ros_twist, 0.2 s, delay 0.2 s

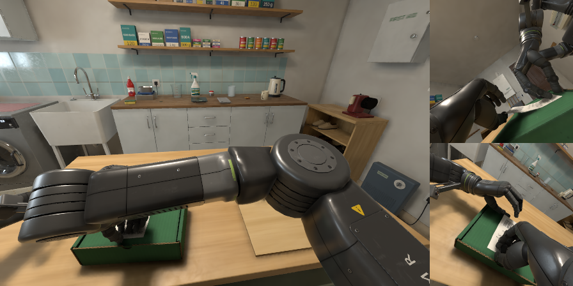R 437 187 79, -2 7 -100, 100 -1 -2, 5, tips 15 36 124, 21 57 125, 4 56 125, -13 58 122, -28 60 109. L 546 199 103, 0 -91 -41, 0 41 -91, 17, tips 11 -31 124, 21 -63 125, 4 -63 125, -13 -64 122, -28 -66 109. Base. Head -4 16. Camera 182 -4 431, 89 -7 -45, -7 -100 1

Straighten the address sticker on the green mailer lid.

right_twist: {linear: {x: 0.000, y: 0.000, z: 0.000}, angular: {x: 0.00, y: 0.00, z: 0.00}}
right_gripper: {position: 0.011}
right_thumb: {thumb_x: 0.000, thumb_y: 0.000, thumb_z: 0.000}
right_index: {index_x: 0.000, index_y: 0.000, index_z: 0.000}
right_middle: {middle_x: 0.000, middle_y: 0.000, middle_z: 0.000}
right_ring: {ring_x: 0.000, ring_y: 0.000, ring_z: 0.000}
right_little: {little_x: 0.000, little_y: 0.000, little_z: 0.000}
left_twist: {linear: {x: 0.000, y: 0.009, z: 0.003}, angular: {x: 0.00, y: 0.01, z: 0.04}}
left_gripper: {position: 0.017}
left_thumb: {thumb_x: 0.000, thumb_y: 0.000, thumb_z: 0.000}
left_index: {index_x: 0.000, index_y: 0.000, index_z: 0.000}
left_middle: {middle_x: 0.000, middle_y: 0.000, middle_z: 0.000}
left_ring: {ring_x: 0.000, ring_y: 0.000, ring_z: 0.000}
left_little: {little_x: 0.000, little_y: 0.000, little_z: 0.000}
cmd_vel: {linear: {x: 0.000, y: 0.000}, angular: {z: 0.00}}
head: {pan: 0.00, tilt: 0.00}
